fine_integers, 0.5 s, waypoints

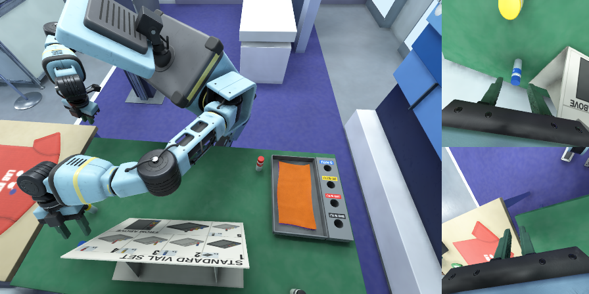R 453 -219 130, 16 -30 -94, -47 82 -34, 18. L 687 188 117, 29 37 -88, -80 61 -1, 52. Base. Camera 441 613 760, -37 -42 -83, -70 71 -4
45298,-21862,13046,-7699,29155,-5151,1793,68666,18832,11709,-11941,24001,2881,5188,0,0,0

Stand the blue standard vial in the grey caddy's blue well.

45300,-21835,13045,-7694,29155,-5151,1793,70528,21344,5843,-11946,24004,2882,5188,-10,8,0
